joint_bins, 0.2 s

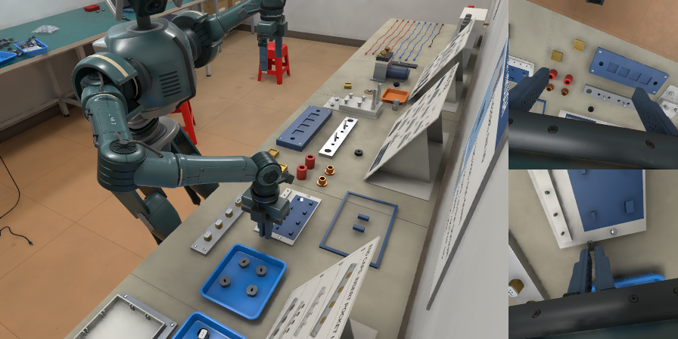R joints 87 47 -104 92 -93 74 -37, 488 -247 29, -1 0 -100, 99 -13 -1, 6. L joints 118 48 -85 117 119 -103 74, 345 172 322, 0 0 -100, 0 100 0, 110. Torso joints 368. Base. Camera 740 -846 725, -33 73 -60, 92 40 -3

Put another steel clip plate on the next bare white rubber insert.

134 137 130 148 128 135 138 17 128 128 128 128 128 128 128 255 128 128 128 128
